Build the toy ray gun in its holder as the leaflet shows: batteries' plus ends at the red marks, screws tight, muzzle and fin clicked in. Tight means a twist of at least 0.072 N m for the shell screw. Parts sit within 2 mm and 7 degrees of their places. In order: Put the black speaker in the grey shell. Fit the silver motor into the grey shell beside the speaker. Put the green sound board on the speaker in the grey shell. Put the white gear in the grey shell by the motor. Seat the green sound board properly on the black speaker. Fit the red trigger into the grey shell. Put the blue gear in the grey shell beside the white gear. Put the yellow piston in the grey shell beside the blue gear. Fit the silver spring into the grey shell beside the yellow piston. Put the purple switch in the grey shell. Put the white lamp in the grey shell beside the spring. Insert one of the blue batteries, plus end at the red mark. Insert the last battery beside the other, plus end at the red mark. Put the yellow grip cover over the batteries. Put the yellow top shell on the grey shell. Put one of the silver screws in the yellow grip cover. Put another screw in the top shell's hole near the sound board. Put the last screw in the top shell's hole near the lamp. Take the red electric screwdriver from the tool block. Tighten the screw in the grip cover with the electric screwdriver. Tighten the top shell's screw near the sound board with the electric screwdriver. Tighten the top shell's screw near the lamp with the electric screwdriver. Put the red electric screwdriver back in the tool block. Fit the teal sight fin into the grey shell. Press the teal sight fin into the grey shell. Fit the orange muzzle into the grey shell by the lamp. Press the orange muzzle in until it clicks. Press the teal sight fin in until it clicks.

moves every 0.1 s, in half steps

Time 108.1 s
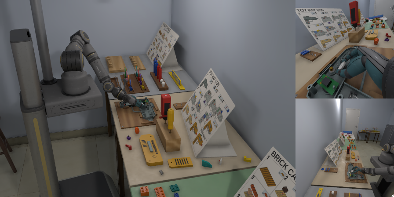C528 R490718646577556530536500407015t513519604i513558605m505536559e403634683

R502456499
R501456497i501491498m500500497
R501458497
R501470497
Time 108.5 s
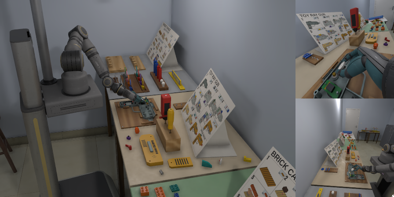C528 R490712646577556530537500407015t513519604i513558605m505536556e402627682

R502484499m500500498
hold
hold
hold
R512498507488486511500m500501499
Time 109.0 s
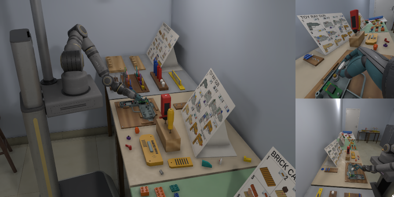C528 R490710646577556530536500407015t513519604i513558605m505536554e401625682

R523496513476470521500
R535494520467458530500
R537494523462454533500
R538494525460452534500
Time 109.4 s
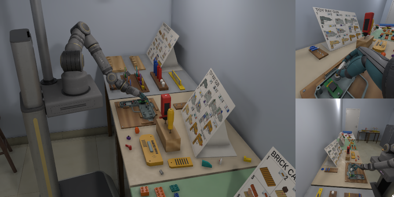C528 R494710649562571533554492417015t513519604i513558605m505537553e407621680

R538494525460452534500
R540496526460452534500
R540496526461452536500
R540496526460452534500
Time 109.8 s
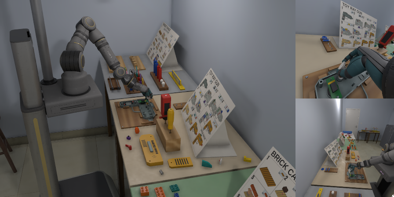C528 R500710653537589528577488437015t513519604i513558605m505537553e416613676

R538494528459452535500
R539496529459450535500
R539494529460452534500
R539494529457452526500
